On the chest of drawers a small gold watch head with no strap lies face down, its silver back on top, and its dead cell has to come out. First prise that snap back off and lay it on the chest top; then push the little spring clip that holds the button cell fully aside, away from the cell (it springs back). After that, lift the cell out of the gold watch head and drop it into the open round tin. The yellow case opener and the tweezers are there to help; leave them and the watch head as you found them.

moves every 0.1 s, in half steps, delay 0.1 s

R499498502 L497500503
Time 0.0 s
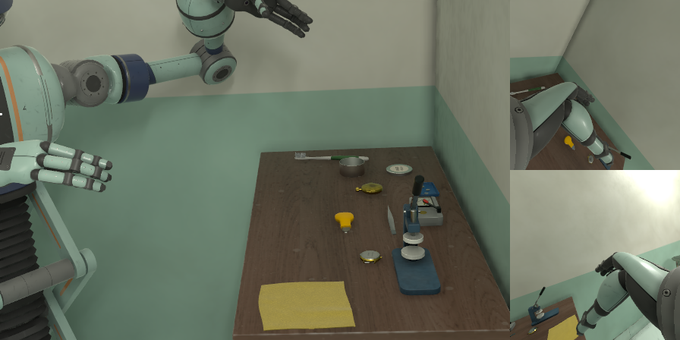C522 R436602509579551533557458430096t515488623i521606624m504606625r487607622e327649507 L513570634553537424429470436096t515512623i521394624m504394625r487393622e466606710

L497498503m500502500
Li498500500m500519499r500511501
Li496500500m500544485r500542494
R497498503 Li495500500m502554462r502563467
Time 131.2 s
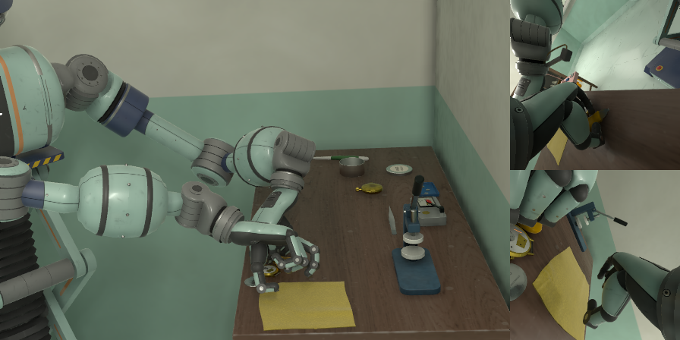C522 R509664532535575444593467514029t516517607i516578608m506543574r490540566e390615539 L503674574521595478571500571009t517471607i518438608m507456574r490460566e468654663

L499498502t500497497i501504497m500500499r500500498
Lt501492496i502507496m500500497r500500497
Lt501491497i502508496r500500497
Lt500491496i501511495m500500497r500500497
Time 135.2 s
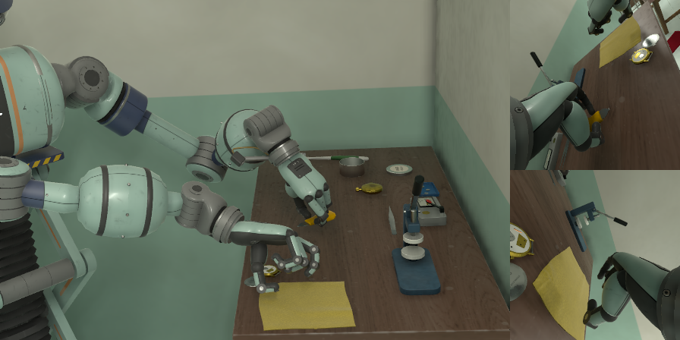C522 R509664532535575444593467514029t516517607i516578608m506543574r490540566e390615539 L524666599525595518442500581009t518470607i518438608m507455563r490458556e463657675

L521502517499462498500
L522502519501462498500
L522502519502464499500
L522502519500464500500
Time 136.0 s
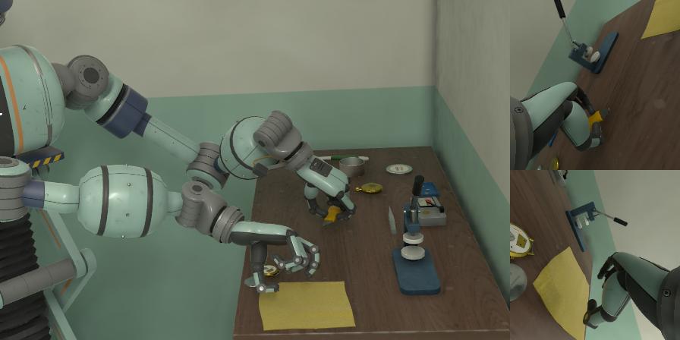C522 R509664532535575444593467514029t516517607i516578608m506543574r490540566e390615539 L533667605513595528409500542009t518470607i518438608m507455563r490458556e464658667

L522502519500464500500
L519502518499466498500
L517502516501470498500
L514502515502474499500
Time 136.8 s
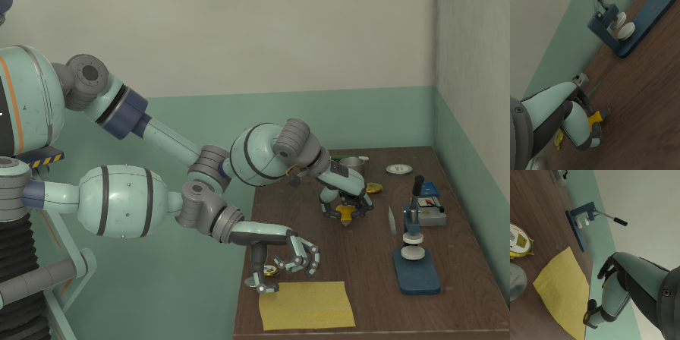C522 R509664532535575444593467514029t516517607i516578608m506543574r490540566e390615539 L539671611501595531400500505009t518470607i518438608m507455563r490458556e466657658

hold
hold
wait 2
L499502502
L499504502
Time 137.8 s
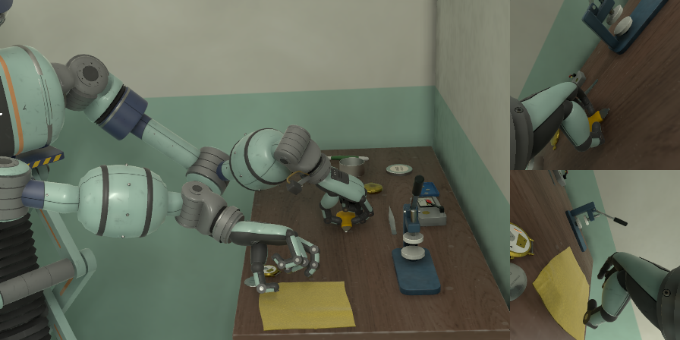C522 R509664532535575444593467514029t516517607i516578608m506543574r490540566e390615539 L539674611501595531400500505009t518470607i518438608m507455563r490458556e465658659

L497504503
L499504502
L499504502
L497498503
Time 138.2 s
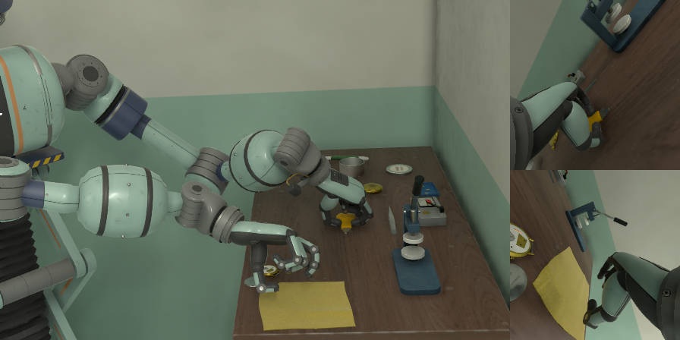C522 R509664532535575444593467514029t516517607i516578608m506543574r490540566e390615539 L539674611502595531400500505009t518470607i518438608m507455563r490458556e465658659

hold
L499498502
hold
hold
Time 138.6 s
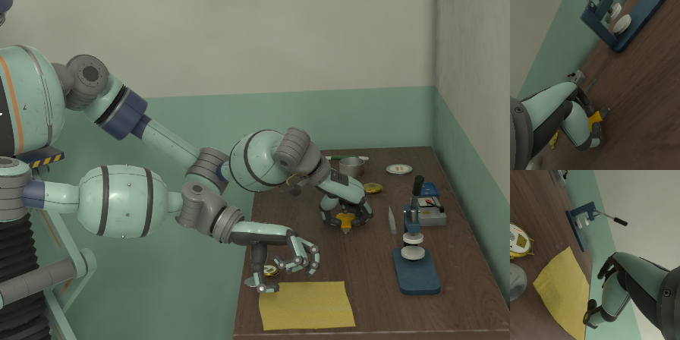C522 R509664532535575444593467514029t516517607i516578608m506543574r490540566e390615539 L539674611501595531400500505009t518470607i518438608m507455563r490458556e465658659

hold
Lt499493497i502509496r500499500
Lt500498499i501503499
Lt500501500i500499500r500501500
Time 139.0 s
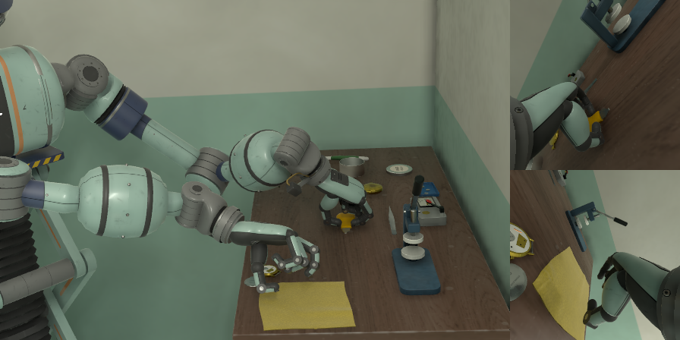C522 R509664532535575444593467514029t516517607i516578608m506543574r490540566e390615539 L539674611501595531400500505009t518470607i518438608m507455563r490457556e465658659

Lr500501500
Lt500502500i499499500
Li499498500
Lt500504500i500495500m500501504r500501504
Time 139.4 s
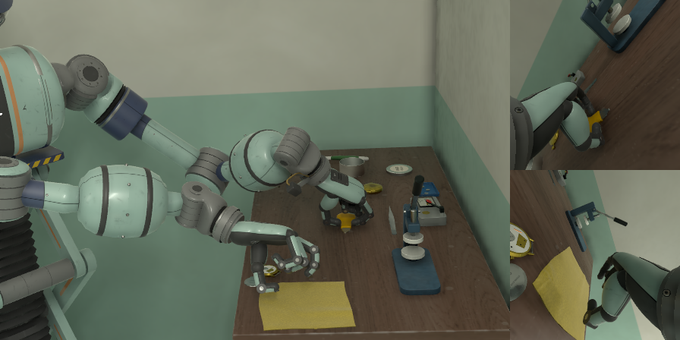C522 R509664532535575444593467514029t516517607i516578608m506543574r490540566e390615539 L539674611501595531400500505011t518472607i518437608m507455563r490458556e465658659

Lt499506499i499493499m500500506r500501505
Lt499504499m500500506r500502506
Lm500500506r500501506
Lm500501505
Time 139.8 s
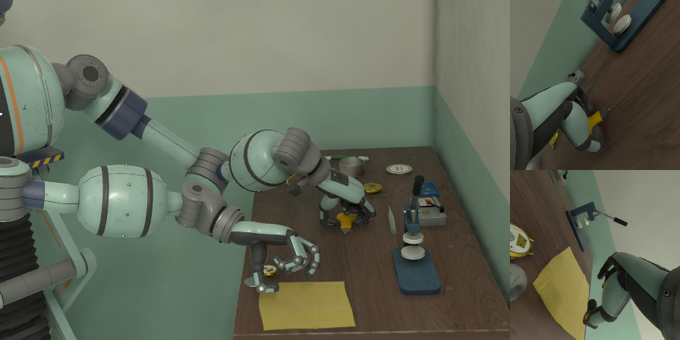C522 R509664532535575444593467514029t516517607i516578608m506543574r490540566e390615539 L539674611501595531400500505020t517477606i517430608m507455569r490460562e465658659

L499496502
L499494502r500500501
L499486502r500500501
L496480501
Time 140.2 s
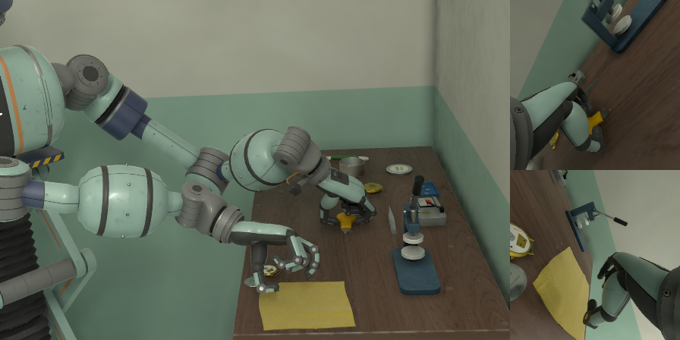C522 R509664532535575444593467514029t516517607i516578608m506543574r490540566e390615539 L539674611501595531400500505019t517477606i517430608m507456574r490460565e465658659

L495470497m500500501
L494468493
L495476495
hold
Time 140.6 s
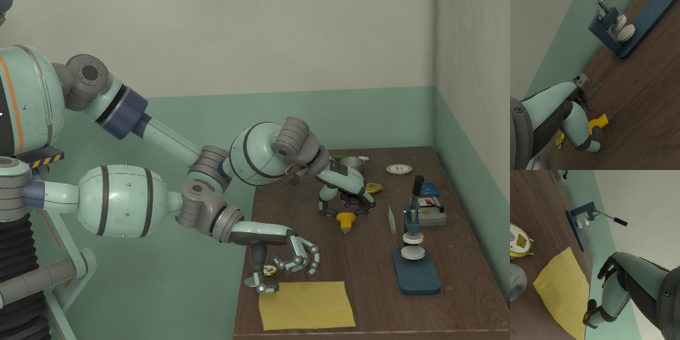C522 R509664532535575444593467514029t516517607i516578608m506543574r490540566e390615539 L539668610502595531400500505019t517477606i517430608m507456574r490460566e466657658

hold
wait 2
L492496494498508501500t500499500i500502500
L484494488497516503500t501495500i501505500
L476492481497526505500t501492500
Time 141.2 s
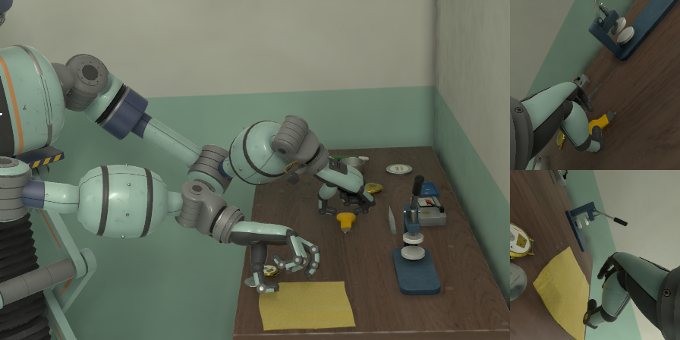C522 R509664532535575444593467514029t516517607i516578608m506543574r490540566e390615539 L538668609502595531400500507019t517477606i517430608m507456574r490460566e466656657

L473490476495532505500t501496500i501505500
L470488473495534505500t500499500i500505500
L470488473496534507500t500500501i500504500
L470490473496536507500t500498500
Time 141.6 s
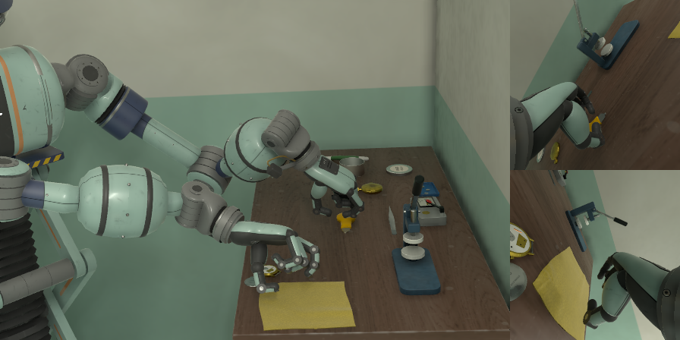C522 R509664532535575444593467514029t516517607i516578608m506543574r490540566e390615539 L533666603505596527405496531010t518471606i518437608m507456574r490460566e465657659

L470490473495536505500t500496500
L470490473495536505500t500499499i500502499
L470488473496536507500t500497498i501505498m500500498r500500498
L470488473494536508500t500499500i500500501m499500500r500499500
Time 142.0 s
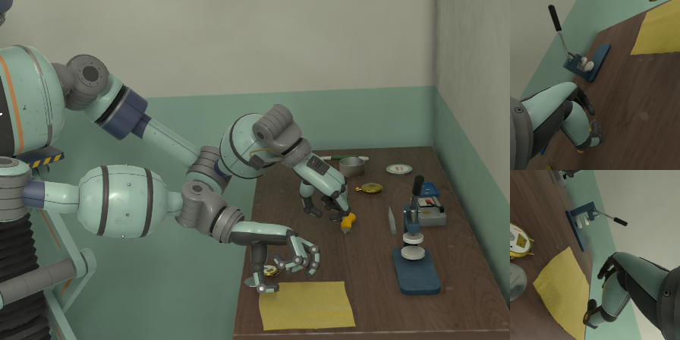C522 R509664532535575444593467514029t516517607i516578608m506543574r490540566e390615539 L528664597508597523415494552006t518468606i518439607m507456574r490460566e465658660

L470488471494536508500t500498500i500501500m499500500
L470492471496536507500t500500501i500498501m500500501r500500501
L470492473495536505500
L470494473495536505500
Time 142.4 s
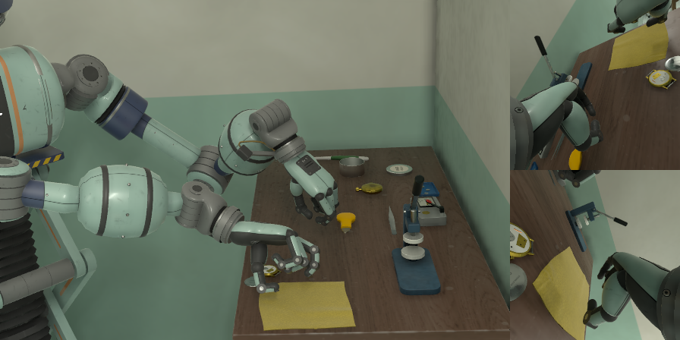C522 R509664532535575444593467514029t516517607i516578608m506543574r490540566e390615539 L521662590508598518434492575004t518467606i518440607m506457574r490459566e465657659

L470496473496536507500
L470502473496536507500
L472506472496536507500
L472508472496534507500
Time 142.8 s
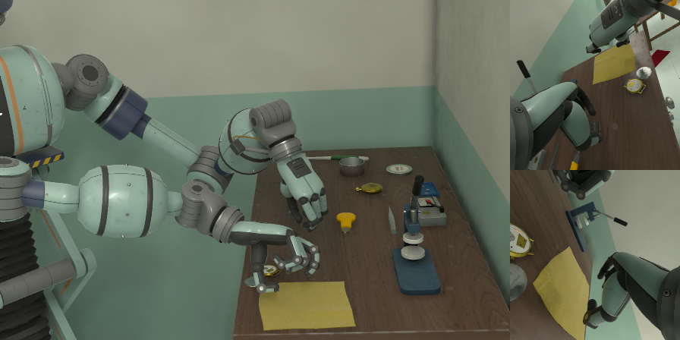C522 R509664532535575444593467514029t516517607i516578608m506543574r490540566e390615539 L516662584508599513453492588004t518467606i519439608m506457574r490460566e466657658

L470506471493534506500
L470508473493536506500
L470508473496536507500
L472508472496536507500
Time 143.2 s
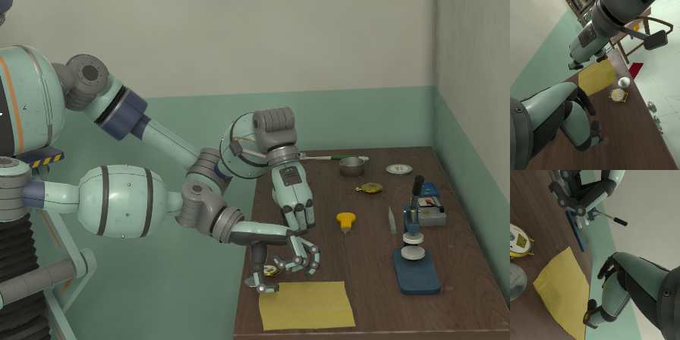C522 R509664532535575444593467514029t516517607i516578608m506543574r490540566e390615539 L510664578507599508477494597004t518467606i519439608m506457574r490460566e465658656

L472508472496536507500
L472508472495536505500
L470508473495534505500
L473506476495532505500
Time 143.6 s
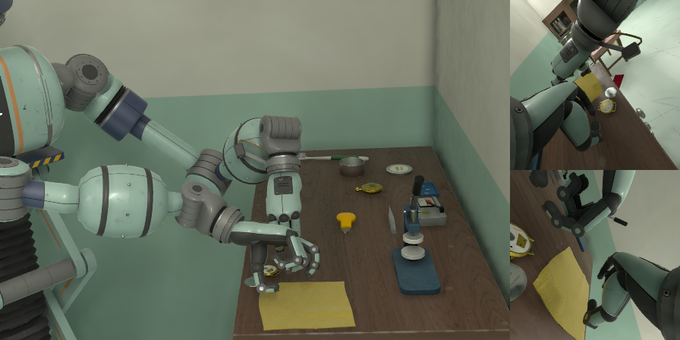C522 R509664532535575444593467514029t516517607i516578608m506543574r490540566e390615539 L505666571504600504504496600004t518467606i519439608m506457574r490460566e466657652

L475504478495528505500
L480506480497524505500
L484508486499520504500
L490514492499512502500
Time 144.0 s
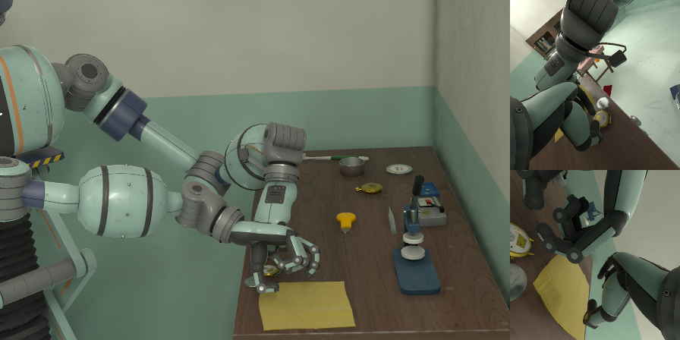C522 R509664532535575444593467514029t516517607i516578608m506543574r490540566e390615539 L500667566501600501525499597004t518467606i519439608m506457574r490460566e466656648

L493522498
L497518503
L497506503500500500500
hold
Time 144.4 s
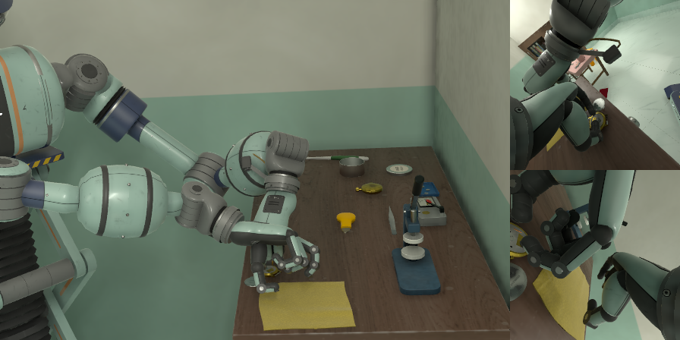C522 R509664532535575444593467514029t516517607i516578608m506543574r490540566e390615539 L499671565500600500530500595004t518467606i519439608m506457574r490460566e465657647

hold
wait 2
L498500501
L496504499
L496506501
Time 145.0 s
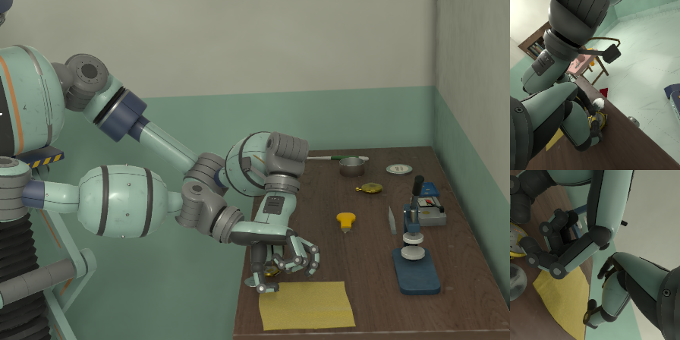C522 R509664532535575444593467514029t516517607i516578608m506543574r490540566e390615539 L499672565500600500530500595004t518467606i519439608m506457574r490460566e465657647

L497504503
L499502502
L499502502
hold
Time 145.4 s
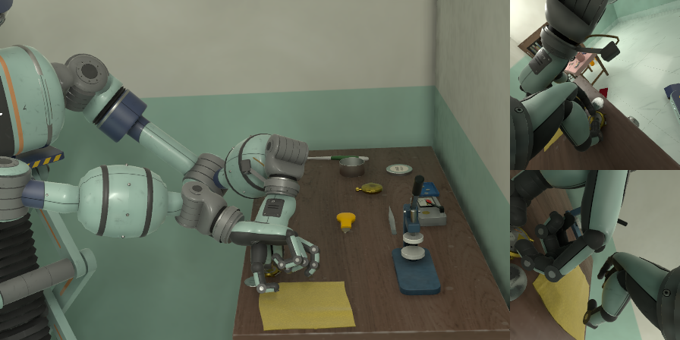C522 R509664532535575444593467514029t516517607i516578608m506543574r490540566e390615539 L498673564500600500530500595004t518467606i519439608m506457574r490460566e464658647

L497502503
hold
hold
L498500501
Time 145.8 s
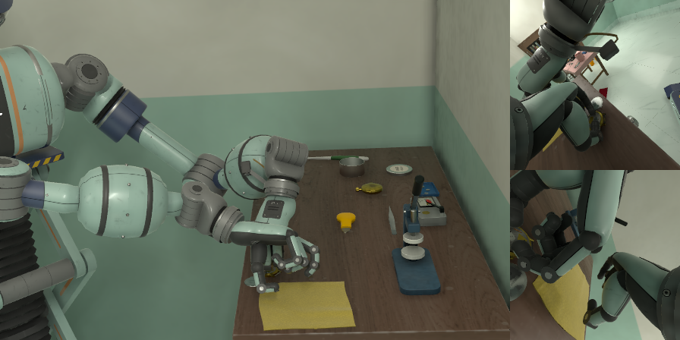C522 R509664532535575444593467514029t516517607i516578608m506543574r490540566e390615539 L498673565500600500530500595004t518467606i519439608m506457574r490460566e464658647

L498502501
hold
L499502502i499499500
L499504502
L497498503i499498501
hold
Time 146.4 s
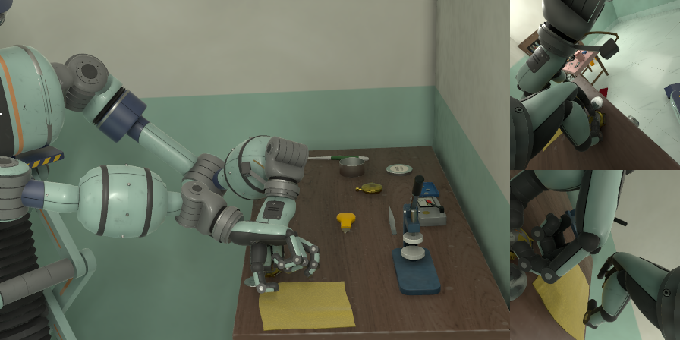C522 R509664532535575444593467514029t516517607i516578608m506543574r490540566e390615539 L498674564500600500530500595004t518467606i518440607m506457574r490460566e464658647

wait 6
L499500502i499499501
hold
hold
hold
Lt500499500i500500501
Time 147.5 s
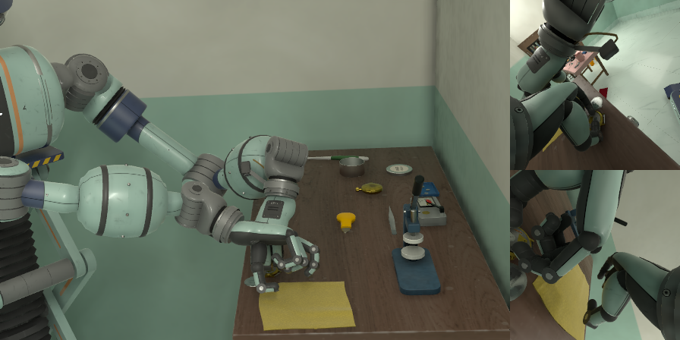C522 R509664532535575444593467514029t516517607i516578608m506543574r490540566e390615539 L498673565500600500530500595005t518467606i518439608m506456574r490460566e464658647

Lt500497499i500503499m500500499
Lt500494497i501506497m500500497r500500497
Lt501492496i502508496
Lt501493497i501506497m500500497r500500497
L498498501t500504503i499496503m500500503r500500502
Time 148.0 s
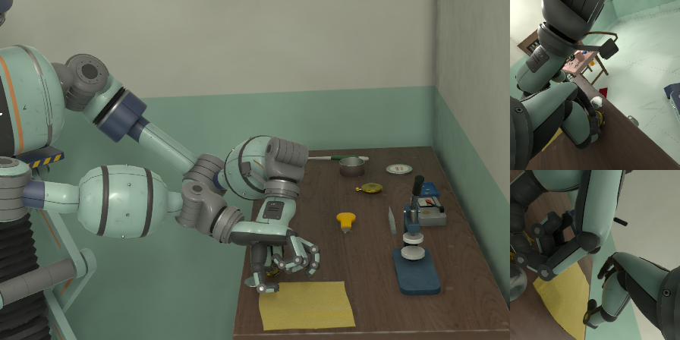C522 R509664532535575444593467514029t516517607i516578608m506543574r490540566e390615539 L498674565500600500530500595000t518460603i519445605m507457571r490460563e464658647

Lt499506503m500500502r500500503
Lm500500502
L499500502t500502501m500500501
hold
Li499498501
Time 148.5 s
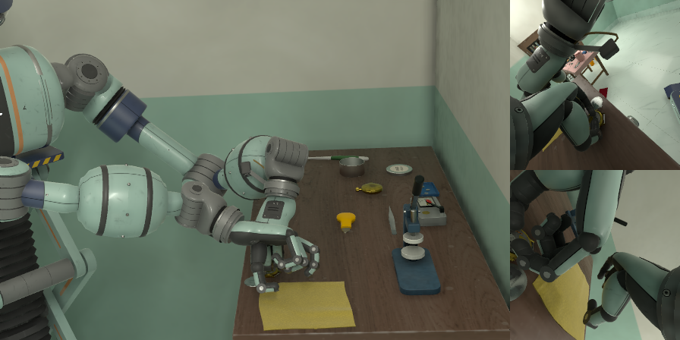C522 R509664532535575444593467514029t516517607i516578608m506543574r490540566e390615539 L498674564500600500530500595001t518465606i518441607m507457574r490460566e464658647

hold
hold
Li500498502
L499502502
hold
L497504503i499498502
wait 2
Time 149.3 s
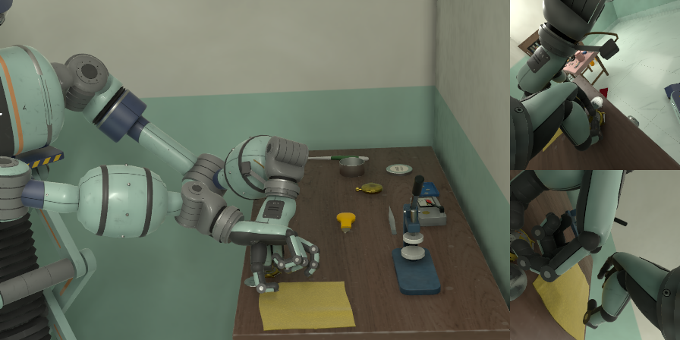C522 R509664532535575444593467514029t516517607i516578608m506543574r490540566e390615539 L498674564500600500530500595002t518465607i518441608m507457574r490460566e464658647

Li499497502
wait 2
L498504501500500500500
L498504501498500501500
L499504502496500501500
L499502502496500501500
L499504502496500501500
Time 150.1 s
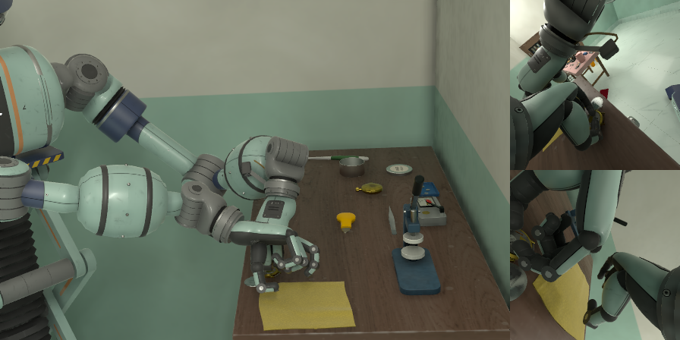C522 R509664532535575444593467514029t516517607i516578608m506543574r490540566e390615539 L498674564499600498530502595002t518465606i518441608m507457574r490460566e464659648

L498504501496500501500
L498504501496500501500
hold
hold
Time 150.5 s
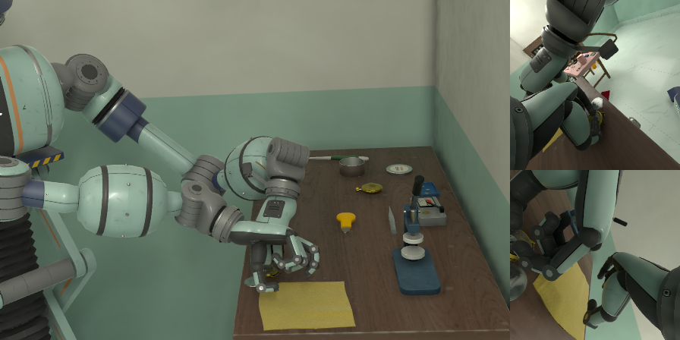C522 R509664532535575444593467514029t516517607i516578608m506543574r490540566e390615539 L498674564498600495530505595002t518465606i518440608m507457574r490460566e463659648

Lt500498500i500502500
L498502501t500496500i501505500
hold
Li501505500
Li500504500
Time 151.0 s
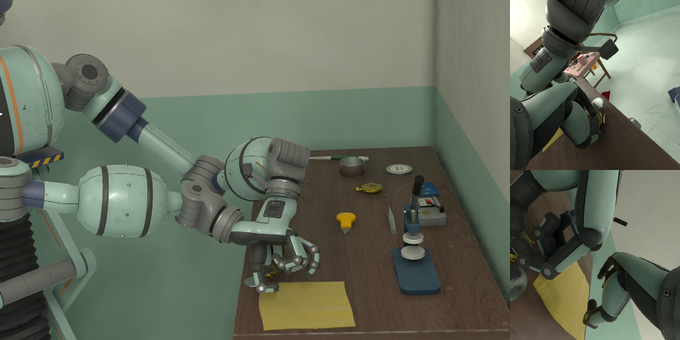C522 R509664532535575444593467514029t516517607i516578608m506543574r490540566e390615539 L498674564498600495530505595000t518462606i519444608m507457574r490460566e463659648

Lt500499500i500504500
Lt500497500
hold
Lt500501500i500500501
Lt500498499i500503499m500500499r500500499
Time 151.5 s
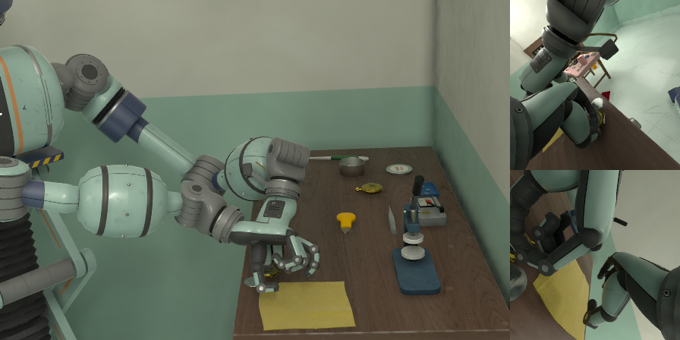C522 R509664532535575444593467514029t516517607i516578608m506543574r490540566e390615539 L498674564498600495530505595000t518461606i519448608m507457574r490460566e463659648

Lt500497498i501504498m500500497r500500497
hold
Lm500500497r500500497
Lm500500497r500500497
Lm500500497
Lm500500497r500500497
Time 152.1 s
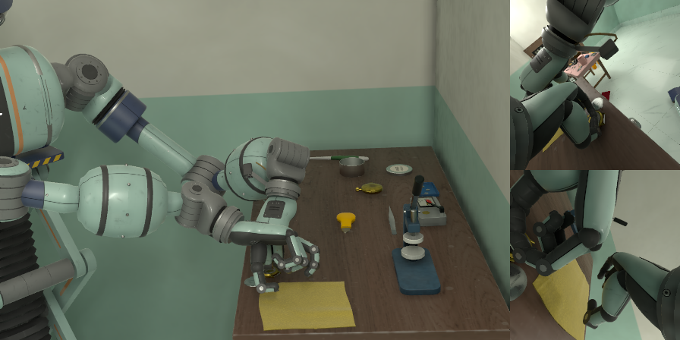C522 R509664532535575444593467514029t516517607i516578608m506543574r490540566e390615539 L498674564498600495530505595000t518460606i520449607m507457569r490460561e463659648

Lm500500497
Lm500500497r500499498
Lm500499498
Lr500499499
Lr500499499
